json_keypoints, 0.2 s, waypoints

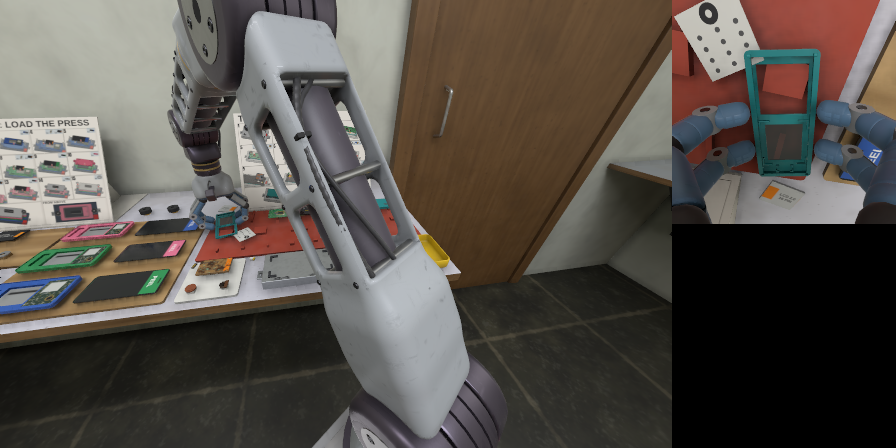R 912 23 19, 0 0 -100, 29 96 0, 51, tips 18 -34 133, 18 33 132, -18 34 132, -18 -34 133. Base. Head -41 34. Camera 313 132 368, 63 -54 -56, -66 -76 0
{"arm": {"points": [911.6, 22.8, 139.2, 901.4, -11.2, 19.2, 922.2, 56.6, 19.2], "thumb": [18.4, -33.6, 132.8], "index": [18.4, 33.3, 132.5], "middle": [-18.4, 33.6, 132.4], "ring": [-18.4, -33.5, 132.8]}, "base": [0.0, 0.0, 0.000], "head": [-0.714, 0.592]}

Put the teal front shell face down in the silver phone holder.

{"arm": {"points": [911.5, 22.5, 134.2, 902.0, -9.3, 14.1, 921.7, 54.7, 14.3], "thumb": [18.4, -31.6, 131.8], "index": [18.4, 30.3, 131.5], "middle": [-18.4, 30.6, 131.4], "ring": [-18.4, -30.5, 131.8]}, "base": [-0.1, -0.1, 0.000]}
